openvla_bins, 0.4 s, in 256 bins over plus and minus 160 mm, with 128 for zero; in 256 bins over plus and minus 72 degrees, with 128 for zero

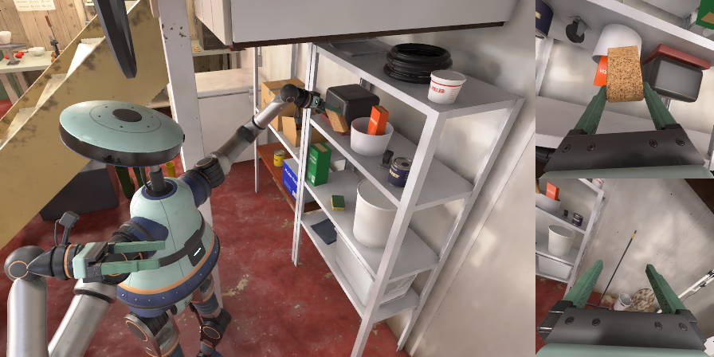R -221 150 653, 98 -4 19, 19 18 -96, 80. L 267 -272 1334, 82 18 54, -51 -21 84, 61. Camera 1938, 1 -81 -59

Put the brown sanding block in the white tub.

128 128 128 128 128 128 255 144 108 118 157 138 144 164
